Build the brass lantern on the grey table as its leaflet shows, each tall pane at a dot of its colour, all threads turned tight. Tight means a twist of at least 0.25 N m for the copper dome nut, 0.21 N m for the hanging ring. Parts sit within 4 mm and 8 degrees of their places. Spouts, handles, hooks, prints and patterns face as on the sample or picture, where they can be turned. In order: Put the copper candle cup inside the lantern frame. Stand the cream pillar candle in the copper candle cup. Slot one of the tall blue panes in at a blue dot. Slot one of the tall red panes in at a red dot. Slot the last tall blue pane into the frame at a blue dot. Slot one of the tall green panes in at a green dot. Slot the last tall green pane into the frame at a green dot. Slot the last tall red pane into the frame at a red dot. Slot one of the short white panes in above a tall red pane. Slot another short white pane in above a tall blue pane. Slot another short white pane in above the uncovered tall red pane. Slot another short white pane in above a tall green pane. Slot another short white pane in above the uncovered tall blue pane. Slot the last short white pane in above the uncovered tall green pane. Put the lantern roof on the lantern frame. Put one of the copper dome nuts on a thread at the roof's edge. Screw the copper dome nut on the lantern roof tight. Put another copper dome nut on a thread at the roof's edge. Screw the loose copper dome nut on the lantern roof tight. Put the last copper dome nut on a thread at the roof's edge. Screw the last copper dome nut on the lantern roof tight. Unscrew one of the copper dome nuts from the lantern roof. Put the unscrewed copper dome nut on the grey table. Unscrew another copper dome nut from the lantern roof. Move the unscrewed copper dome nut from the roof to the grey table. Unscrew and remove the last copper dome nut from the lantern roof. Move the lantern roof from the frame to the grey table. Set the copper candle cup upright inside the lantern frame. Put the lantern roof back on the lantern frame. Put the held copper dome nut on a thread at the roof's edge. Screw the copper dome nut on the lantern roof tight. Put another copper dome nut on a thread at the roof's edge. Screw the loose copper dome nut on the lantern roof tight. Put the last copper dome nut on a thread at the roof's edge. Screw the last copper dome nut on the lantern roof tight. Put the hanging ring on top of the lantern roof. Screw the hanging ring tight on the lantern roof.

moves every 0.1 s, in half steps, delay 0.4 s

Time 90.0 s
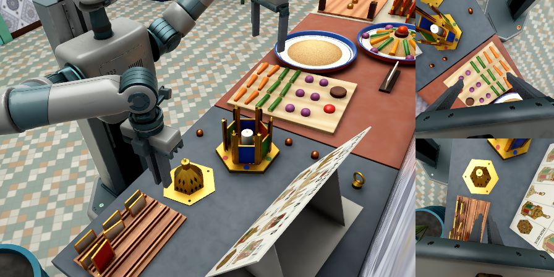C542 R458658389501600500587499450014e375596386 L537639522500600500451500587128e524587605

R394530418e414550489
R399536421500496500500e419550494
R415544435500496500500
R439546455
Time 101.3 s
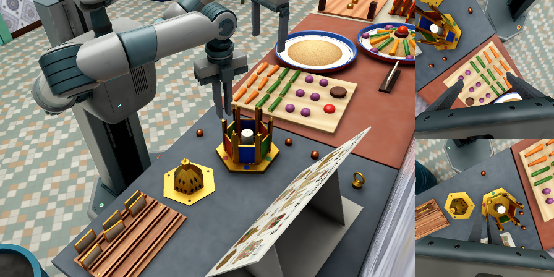C542 R497649443501600500593500537014e419588409 L537640522500600500451500587128e524587604

R390542411501540502500e389524444
R388542413501540502500
R384540414501542502500
R384542419498542501500
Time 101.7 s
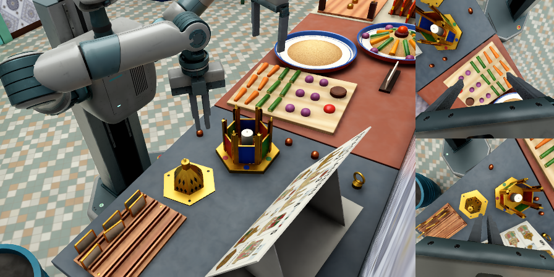C542 R482650428501600500599499516014e401587399 L537639522500600500451500587128e524587604

R382540421498542501500e380538465
R381540423498540501500e378540472
R378540428501540502500e377546477
R377542431501540502500e376552481
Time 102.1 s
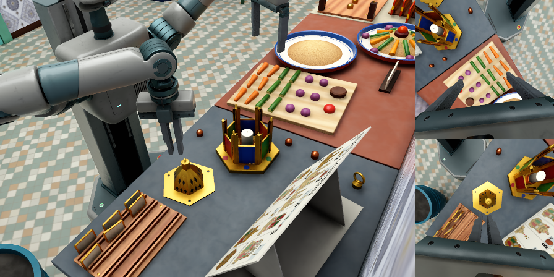C542 R462658412501600500599499490014e377593388 L537639522500600500451500587128e524587605

R378544435501542502500e378558487
R388554440500540500500e387564490
R400564449500534500500e403566494
R428568464501522502500
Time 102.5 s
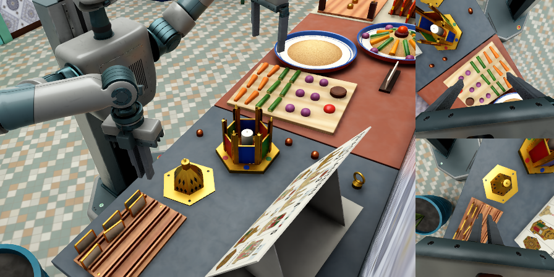C542 R445664401501600499595499469014e361598384 L537639522500600500451500587128e524587605

R457562479
R481540493499504502500
hold
hold
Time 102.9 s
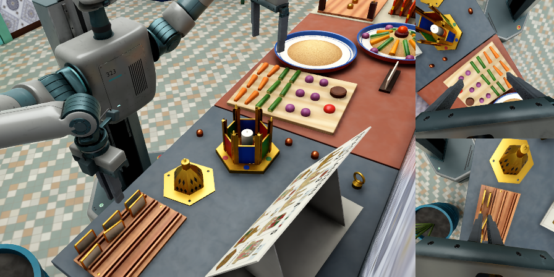C542 R426673390501600500586499449014e341609382 L537639522500600500451500587128e524587604

hold
hold
hold
R500498500
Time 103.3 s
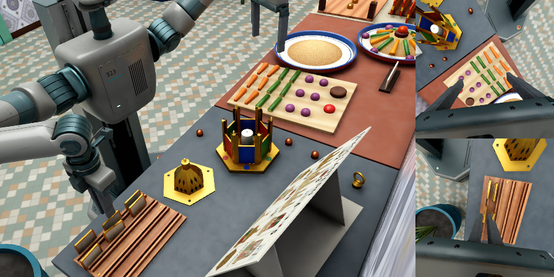C542 R421681387500600500583500444014e336615382 L537639522500600501451500587128e524587604

R500500500
R500508500
R500520500
R500536500
R500548500
R498548501
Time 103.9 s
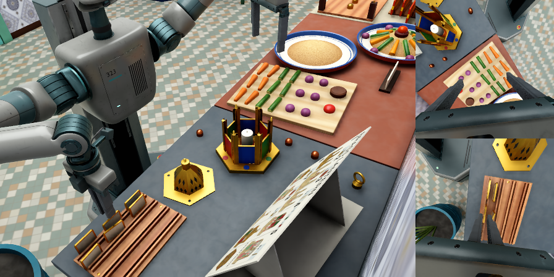C542 R421681387500600500583500444014e336614382 L537639522500600501451500587128e524587604

R499538502
R499522502
hold
hold
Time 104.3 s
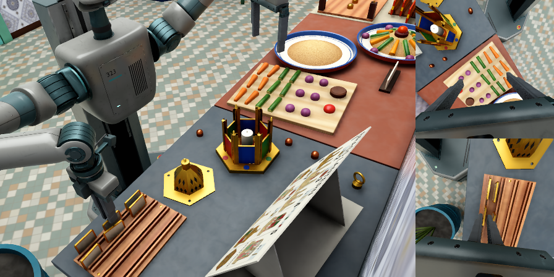C542 R421687387500600500583500444014e336617381 L537639522500600501451500587128e524587604

hold
R498500501499500498486
hold
hold
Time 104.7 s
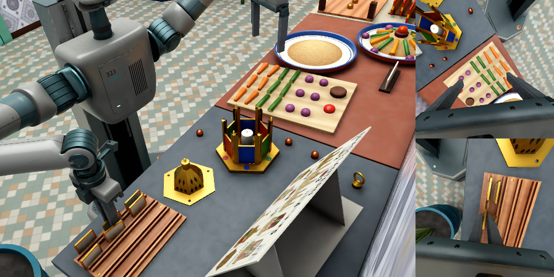C542 R421692387500600500583500444014e336619380 L537639522500600501451500587128e524587604

hold
hold
hold
R501480502
R501456502e504478505
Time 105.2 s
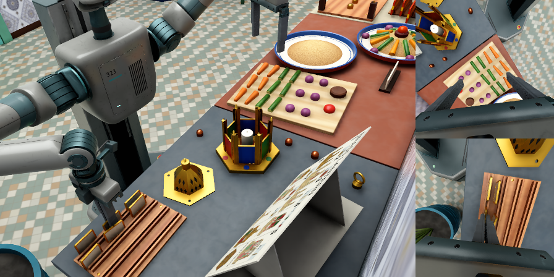C542 R421692387500600499583499444003e336619380 L537639522500600501451500587128e524587604

R504418505e507460510
R511392509500500500500e516446514
R530388525500494500500
R551400542500486500500
R575422558501472502500
R590440570500464500500e603434511
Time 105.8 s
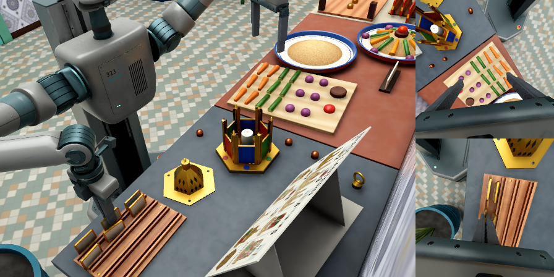C542 R421686387500600500583500444003e336616381 L537639522500600501451500587128e524587604

R601454578500458500500e614438514
R606464582502458499500e621444516
R609468584502458499500e626452519
R611472583502460499500e627458524
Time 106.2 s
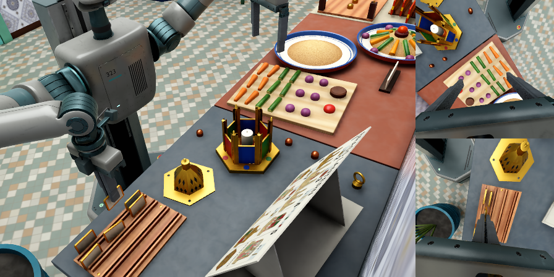C542 R430668394500600500588500452003e348604383 L537639522500600501451500587128e524587604

R611472583499460498500e627464529
R609472586499460498500e626470535
R609470586499460498500e625476539
R609470584502460499500e626480543
